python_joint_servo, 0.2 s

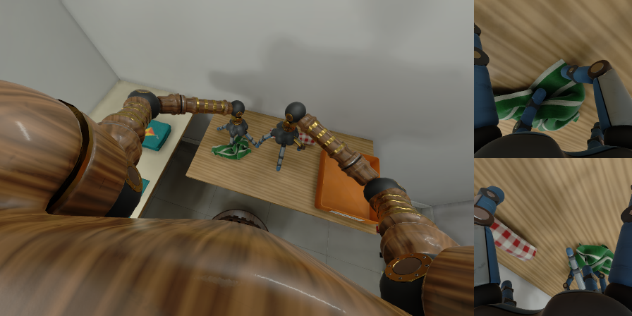R joints 40 46 -91 102 47 -97 -38, 595 -72 968, 0 0 -100, -14 99 0, 195, tips 0 -110 179, 145 0 159, 0 109 179, -146 0 157. L joints 41 63 -114 84 63 -66 -137, 644 192 843, -1 0 -100, 98 -19 -1, 46, tips 0 33 179, 142 0 161, 0 -33 179, -145 0 158. Torso joints 559. Base. Camera 96 19 1781, 40 13 -91, 30 -95 0
right.servo_j([0.691, 0.810, -1.591, 1.781, 0.813, -1.696, -0.665])
right.gripper.move(0.195)
right.move_thumb(0.000, -0.110, 0.179)
right.move_index(0.145, 0.000, 0.159)
right.move_middle(0.000, 0.109, 0.179)
right.move_ring(-0.146, 0.000, 0.157)
left.servo_j([0.724, 1.091, -1.992, 1.464, 1.094, -1.148, -2.385])
left.gripper.move(0.046)
left.move_thumb(0.000, 0.033, 0.179)
left.move_index(0.142, 0.000, 0.161)
left.move_middle(0.000, -0.033, 0.179)
left.move_ring(-0.145, 0.000, 0.158)
torso.move(0.559)
base.move(0.000, 0.000, 0.000)

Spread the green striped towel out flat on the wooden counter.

right.servo_j([0.690, 0.810, -1.591, 1.780, 0.813, -1.695, -0.666])
right.move_thumb(0.000, -0.109, 0.179)
right.move_index(0.146, 0.000, 0.158)
right.move_middle(0.000, 0.110, 0.179)
left.servo_j([0.720, 1.081, -1.995, 1.449, 1.086, -1.138, -2.388])
left.move_index(0.145, 0.000, 0.158)
left.move_middle(0.000, -0.032, 0.179)
left.move_ring(-0.147, 0.000, 0.158)
